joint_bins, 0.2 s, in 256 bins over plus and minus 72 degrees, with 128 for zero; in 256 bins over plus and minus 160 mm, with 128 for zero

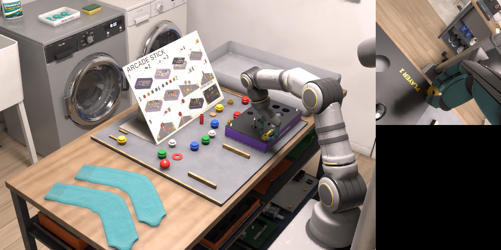R joints 31 28 9 85 -16 90 156, 408 -205 82, 21 1 -98, -97 -9 -21, 17, tips 13 24 104, 18 53 105, 3 53 105. Torso joints 499. Base. Camera -213 1033 1023, 51 -66 -55, -79 -62 1

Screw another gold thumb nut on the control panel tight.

128 128 127 128 130 128 130 53 129 124 129 128 130 129 128 130 129 128 128 128 128
